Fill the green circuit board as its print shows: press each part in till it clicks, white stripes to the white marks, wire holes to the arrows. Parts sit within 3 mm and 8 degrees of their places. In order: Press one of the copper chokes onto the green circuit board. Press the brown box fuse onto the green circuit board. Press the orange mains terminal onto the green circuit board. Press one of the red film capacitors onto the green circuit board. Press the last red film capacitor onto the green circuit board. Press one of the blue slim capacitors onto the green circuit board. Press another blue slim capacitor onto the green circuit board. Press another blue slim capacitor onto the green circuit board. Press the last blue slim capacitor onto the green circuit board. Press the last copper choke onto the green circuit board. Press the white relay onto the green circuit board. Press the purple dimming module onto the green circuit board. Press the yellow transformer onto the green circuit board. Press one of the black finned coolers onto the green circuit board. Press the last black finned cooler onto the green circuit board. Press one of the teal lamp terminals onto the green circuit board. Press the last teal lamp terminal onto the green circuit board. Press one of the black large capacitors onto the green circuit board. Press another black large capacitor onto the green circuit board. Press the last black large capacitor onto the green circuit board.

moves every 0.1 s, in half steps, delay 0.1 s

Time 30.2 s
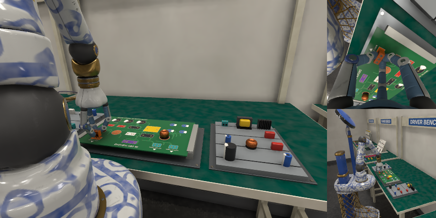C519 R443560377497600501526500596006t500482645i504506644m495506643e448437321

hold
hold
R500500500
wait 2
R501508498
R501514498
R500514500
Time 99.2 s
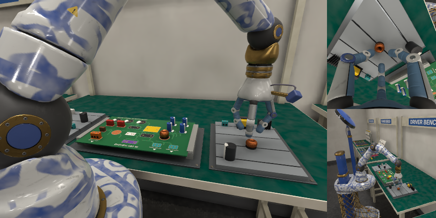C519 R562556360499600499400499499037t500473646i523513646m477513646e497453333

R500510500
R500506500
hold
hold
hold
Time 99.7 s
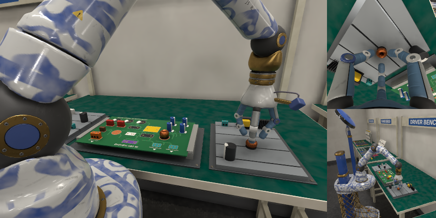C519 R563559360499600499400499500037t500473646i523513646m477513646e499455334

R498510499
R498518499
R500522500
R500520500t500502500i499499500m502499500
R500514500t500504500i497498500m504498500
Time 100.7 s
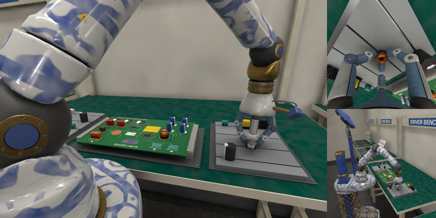C519 R563565360499600499400499500028t500479647i520511646m481511647e501457335

Rt500507497i490495496m510494495
Rt500515492i481489489m519488488
R500498500t500521489i474485484m526484483
R500486500m525485484
R496472502
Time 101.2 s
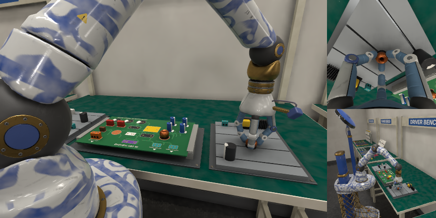C519 R563564360499600499400499500024t500481646i518510646m483510646e501457335

R481454505
R458440508
R425438516
R395446524500500500500
R380464526
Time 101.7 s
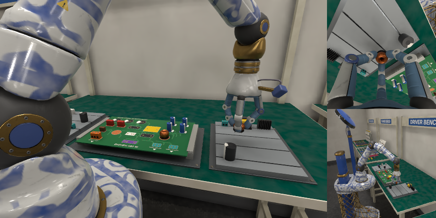C519 R551550363500600500400500500024t500481646i518510645m483510646e491449331

R374482528
R375494530
R373498529
R374500528
R374500528
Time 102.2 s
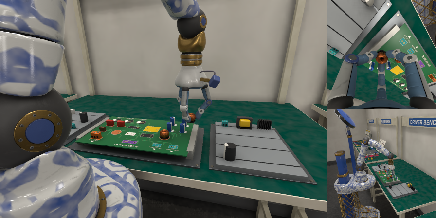C519 R516547371501600500400501500024t500481646i518510645m483510646e471439322

R373500529
R371500528
R371502528
R373506529
R377516527
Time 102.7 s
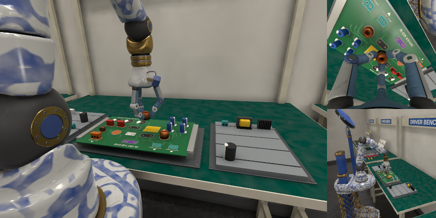C519 R482547378501600499400501500024t500481646i518510645m483510646e461436317

R385528525
R412536520
R442538515e486510536
R473532507
R490522501
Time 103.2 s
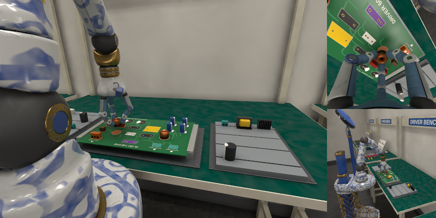C519 R458555384501600499400501500024t500481646i518510645m483510646e457438323

R498512499
R500506500
hold
hold
R500500500
hold
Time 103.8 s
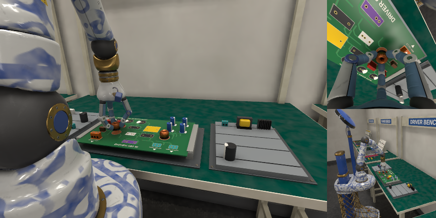C519 R458558384500600499400500500024t500481646i518510645m483510646e456438326

hold
R500502500
R499506502
R500510500
R500510500
R500506500
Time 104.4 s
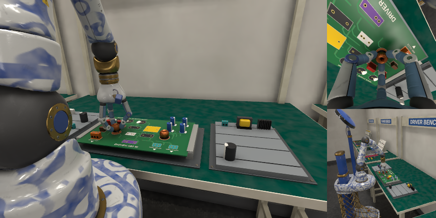C519 R458560384500600499400500500024t500481646i518510645m483510646e456439327

R500504500
hold
hold
R500500500
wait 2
R500506500t500523487i471484480m529484480
R500512500t500531480i463479469m537479469
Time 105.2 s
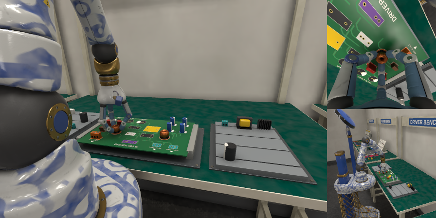C519 R457561384500600499400500500024t500481646i518510645m483510646e456439328

R500516500t500532479i462479467m538478467
R500520500m538478467
R500522500t500531479
R500524500
hold
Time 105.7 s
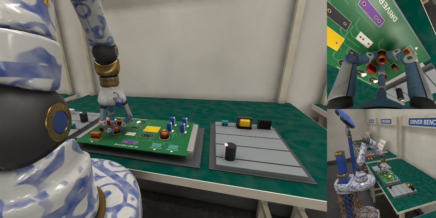C519 R458562384500600500400500500022t500482645i518510644m483510645e456439329

R500524500
hold
R498522499
R498520499
R498514499
R498506499
R500502500
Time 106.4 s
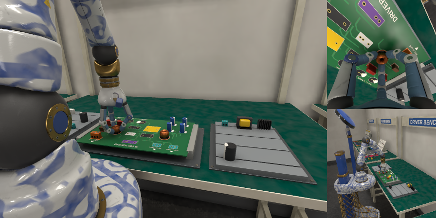C519 R458562384500600500400500500023t500482644i518510644m483510644e456440329

R500498500
hold
hold
R498496499
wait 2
R500498500t500517492i478488488m522487487
R500500500t500501500i499500500m501500500
Rt500499500i501500500m499500500
R500502500t500499500i501501500m499501500
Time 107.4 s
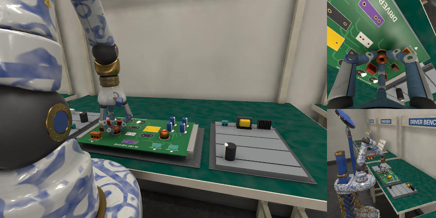C519 R458562384500600500400500500026t500480645i519510645m482511646e457439329

Rt500500499
Rt500500499
R500498500i499500499
R500486500
R497472501t500499499i501501499m499501499
R491460507500496500500
R478454517500488500500t500499500
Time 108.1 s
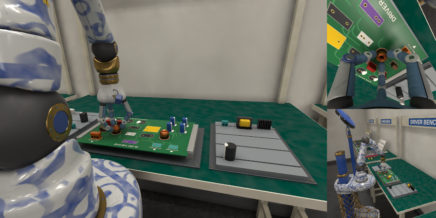C519 R457559384500600500400500500029t500478645i520511645m481512645e456439327

R450466540500474500500t500497501i502501501m497501501
R424480562500460500500t500496502i502502502m496501502
R408492576499452502500t500496502i503502502
R401498581499450502500m498501501
R399502580500448500500m499501500
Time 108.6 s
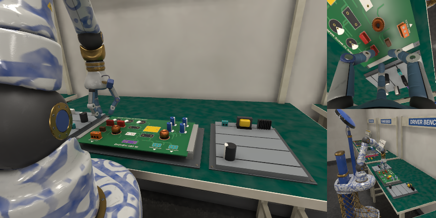C519 R442551397500600499404500472036t500474646i523513646m477513646e453441333

R398502581502448501500t500499500
R400502582503448502500
R400502582502448501500e458558570
R400500582502448501500e451568571
R400502582502448501500
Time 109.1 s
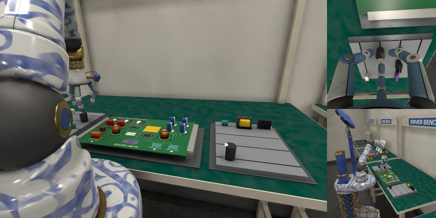C519 R414551420501600498429500429039t500472646i524514646m476514646e444454354

R403510582502448501500
R406518579503450502500
R425526563502460504500
R451530543502474501500
R475528522502486501500
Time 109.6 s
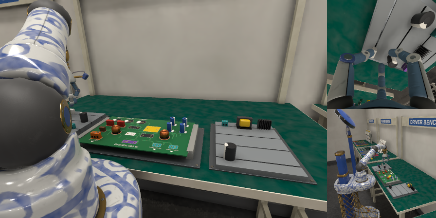C519 R388554441501600498469499405039t500472646i524514646m476514646e429482372

R490522508
R501512503
hold
hold
R500500500
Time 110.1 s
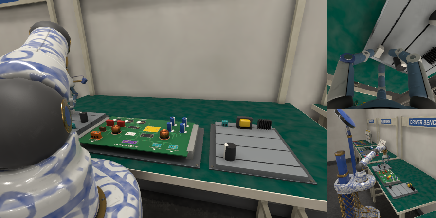C519 R385559444501600499475499403039t500472646i524514646m476514646e425490374

hold
hold
R501508498
R501516498
R500520500
R500518500t500502500i498499500m502499500
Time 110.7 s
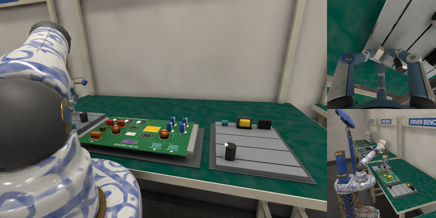C519 R385562443501600499474499403039t500472646i524514646m476514646e425490374

R500512500t500504500i496498500m504498500
R502506501t500504500
Rt500504500i496498500m504498500
Rt500504500i496498500m504498500
Rt500504500i496498500m504498500
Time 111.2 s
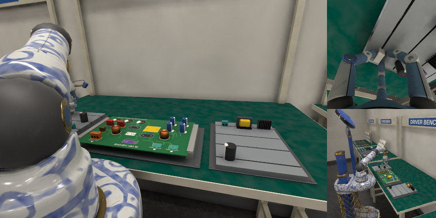C519 R385564444501600499474499403030t500477646i520511646m480512646e425491374

Rt500504500i496497500m504497500
Rt500504500i496497500m504497500
Rt500499500i496497500m504497500
Rt500506497i492495496m507495496
Rt500520489i476486484m523486484
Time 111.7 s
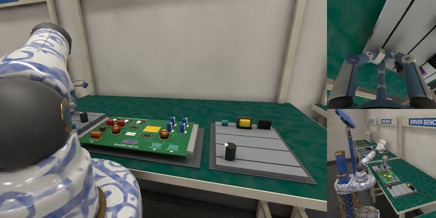C519 R385564444501600499474499403021t500479647i515509647m485509647e425491374

Rt500533480i466480470m534480470
Rt500535476i468479468m533479468
R499500497t500536476i474479474m526479474
Rt500534477i472479470m528479471
R499498497
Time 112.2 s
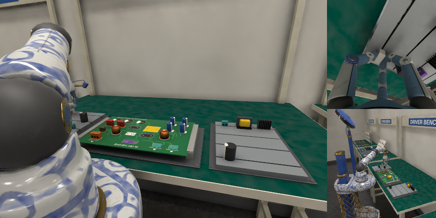C519 R385564444501600499474500403008t500482645i505507642m495507642e426491374

R499486497
R503470495500504500500
R516452484500518500500
R536444475500538500500t500533478
R560452459500560500500
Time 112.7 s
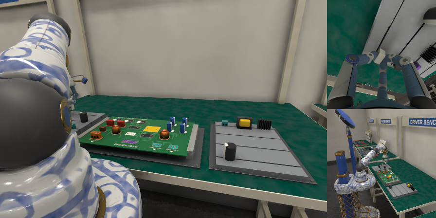C519 R388557442501600500465500406008t500482645i505508642m495508642e427486373

R575466444500580500500m528479471
R583482438498588499500
R586494437498590499500e533422441
R588498438498592499500e525432438
R588498438497592501500
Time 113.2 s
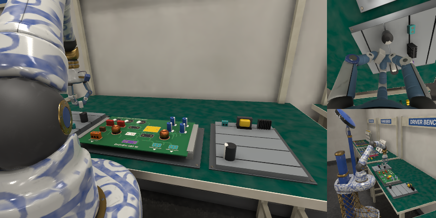C519 R409551426500600500409501459008t500482645i505508642m495508642e439460358

R588500438498592499500
R588500438498592499500
R588498438498592499500
R588498438498592499500
R587500440498592499500
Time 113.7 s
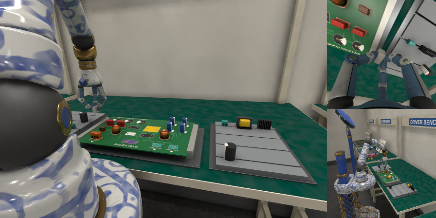C519 R434551409500600500411500545008t500482645i505508642m495508642e446446342

R587500440498592499500
R588498438498590499500
R588500438498590499500
R585504439498590499500
R581510441498586499500
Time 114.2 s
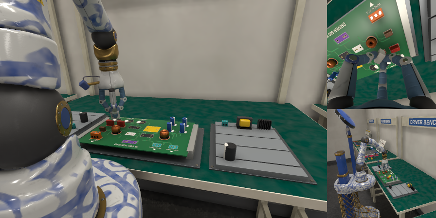C519 R458551391500600500478500598008t500482645i505508642m495508642e452439328

R567518454498568499500
R546526469498548499500
R524524484498526499500
R509518493500508500500
R503512499
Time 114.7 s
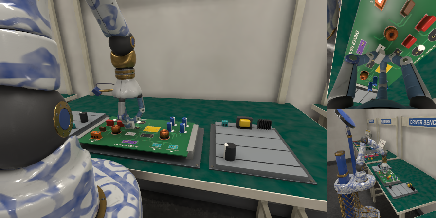C519 R471557382499600500526500597008t500482645i505508642m495508642e456438325

R499506502
hold
R500500500
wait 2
R501502498
R499506497
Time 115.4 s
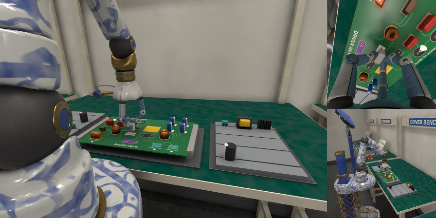C519 R471558382500600500526500597008t500482645i505508642m495508642e456438326

R498508499
R500508500
R500508500
R500506500
hold
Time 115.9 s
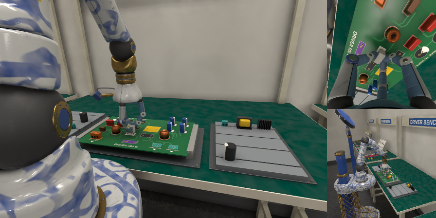C519 R471560382500600500526500597008t500482645i505508642m495508642e455439327

hold
hold
R500512500
R500518500
R500522500
R500524500
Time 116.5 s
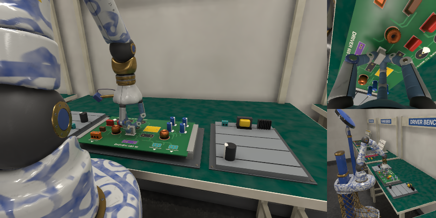C519 R471561382500600500526500597008t500483645i505508642m495508642e455439328

R500522500e492508518
R500522500
hold
hold
R500514500
R500506500
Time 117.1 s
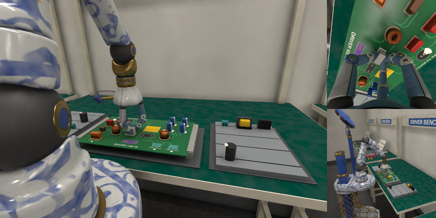C519 R471562381500600500526500597008t500483645i505508642m495508641e455439329

R500502500
R500498500
R500498500
R500498500i472478470
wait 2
Rt500518491i484487487m516488487
R500496500t500499500i499500500m501500500
Ri501500500m499500500
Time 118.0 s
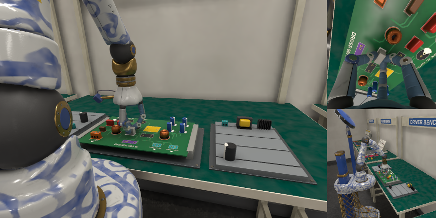C519 R471561381500600500526500597010t500482645i506509643m494509642e455439328

Rt500499500i501501500m499501500
Rt500499499i501500499m499500499
Rt500498499i502501499m499501499
Rt500493500i510503502m491503502
Rt500493501i514504503m487504503
Rt500496502i513503504m487503504
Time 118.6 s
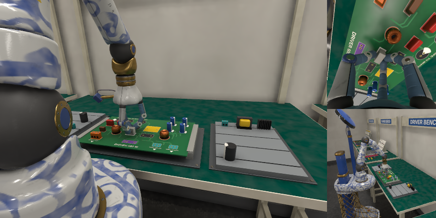C519 R471561381500600500526500597018t500477645i509511643m491511643e455439328

R500498500i508501502m491501502
R500486500
R500472500m498500501
R497460501500498500500
R489456503500490500500t500503500i498499501m501499501
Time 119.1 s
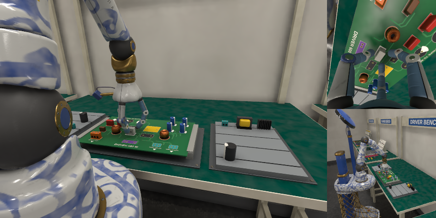C519 R471558381500600500526500597036t500473647i522513646m478513646e455438325

R466468510500468500500t500504499i496498499m504497499
R440486518500444500500t500513495i485491493m515491493
R420496525498424499500t500503499i496497499m504498499
R408500529500414500500t500509497i489493495m511494495
R404500529500410500500t500495503i507504504m494504504
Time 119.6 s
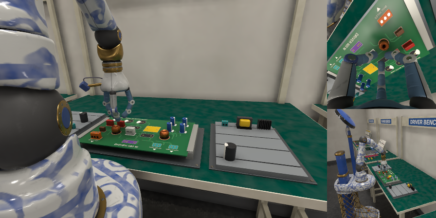C519 R459551385500600500486501599016t500483644i513508643m487508643e453437322

R404500529500408500500m494503503
R404500529501408503500
R404500529501408503500
R404500529500408500500t500499500
R404500529500410500500
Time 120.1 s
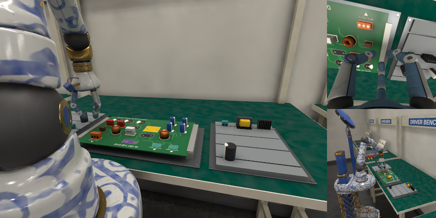C519 R432551393501600499414501551028t500478647i519511647m481511647e447440330

R405500530501410503500e471522536
R406500528501408503500
R404500529501408503500
R404500529502408501500
R405500530502408501500
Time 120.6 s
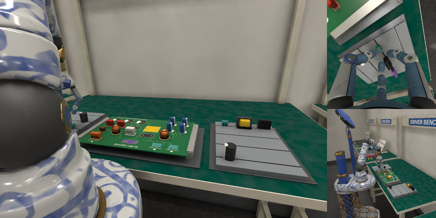C519 R405551402501600499406500466029t500477647i520511647m481511647e439447341

R406502528499410502500
R412506527499414502500
R423512524502424501500
R447520515502448501500
R472528509501474503500
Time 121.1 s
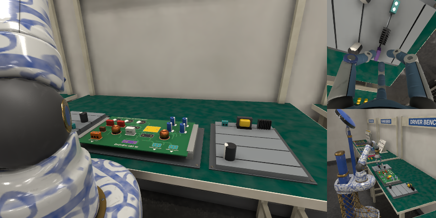C519 R380552409501600499462500407029t500477647i520511647m481511647e431459355

R491526504501490503500
R497520501
R500512500502500501500
hold
R503500499
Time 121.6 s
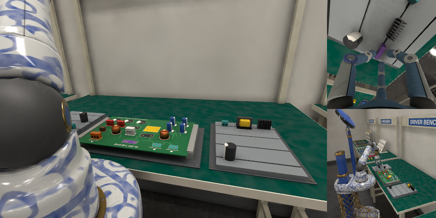C519 R376559411501600499474499403029t500477647i520511647m481511647e428463358

hold
hold
R500508500e492502498
R501518498
R501522498
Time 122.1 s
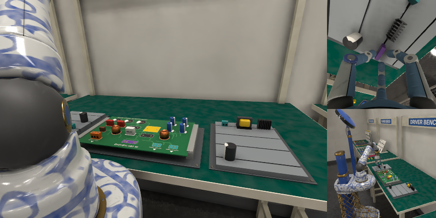C519 R377559411500600500474500403029t500477647i520511647m481511647e428463357

R500520500t500503500i497498500m503499500
R500514500t500505500i495497500m505498500
R500508500t500505500m505497500
Rt500505500i495497500m505497500
Rt500505500i495497500m505497500
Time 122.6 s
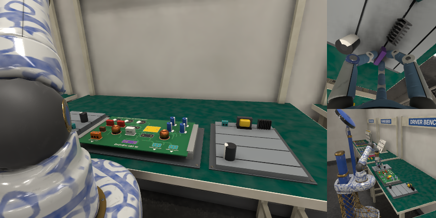C519 R377564410500600500474500403021t500482647i516509647m484509647e427465358

Rt500500499i497498500m505497500
Rt500499499i500500499m505496499
Rm506496499
Rt500510496i489493494m509494494
Rt500524488i473484482m524486482
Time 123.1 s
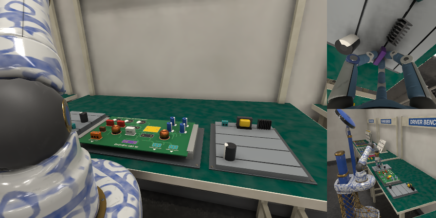C519 R377564410500600500474500403016t500481647i514508647m489507647e427465359

Rt500534478i463478467m534479466
Rt500535476i465478464m534477463
Ri468478465
R500496500
R500486500
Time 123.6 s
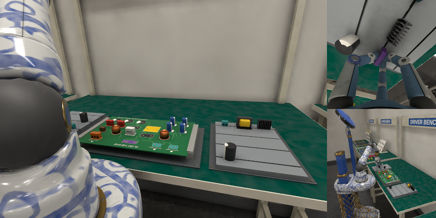C519 R377564410500600500474500403005t500485646i505507644m495507644e427465359

R501472498
R504454498500504500500
R512440495500512500500
R534442485500532500500
R559452472500554500500
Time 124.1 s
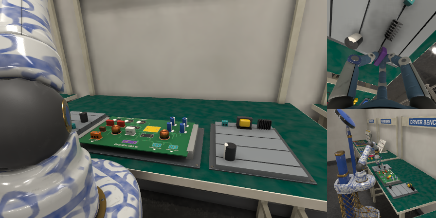C519 R378555410500600500470500405005t500485646i505507644m495507644e429461355

R579470465498574499500
R591486461498586499500
R593496460498590499500
R594498458498590499500
R596500459498590499500
